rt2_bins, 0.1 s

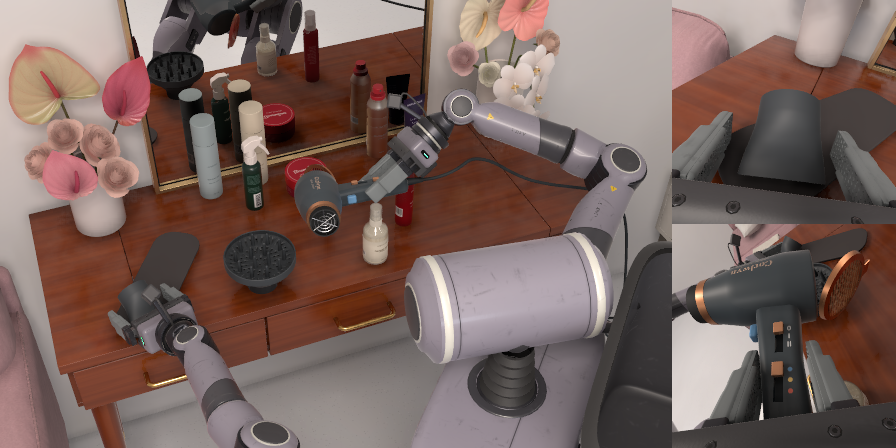R 410 -381 190, 52 66 -54, 57 -74 -36, 42. L 732 -97 28, 84 -43 -31, -46 -89 0, 94. Camera -62 767 1242, 31 -67 -68, -91 -41 -1

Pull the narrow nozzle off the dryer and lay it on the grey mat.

0 128 128 128 128 128 128 166 122 129 139 125 133 130 0
